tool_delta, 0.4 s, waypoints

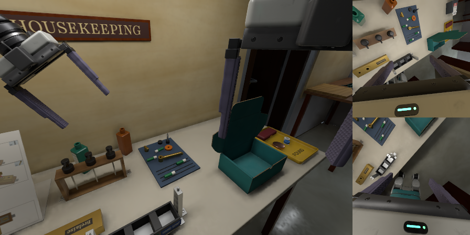R 140 126 177, 0 100 0, 90 0 -43, 128. L -244 153 363, 54 84 8, 78 -54 32, 128. Base. Camera 518, 0 45 89, 100 0 0

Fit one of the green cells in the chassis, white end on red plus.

R500500500 L509527540473480466500 B500500500
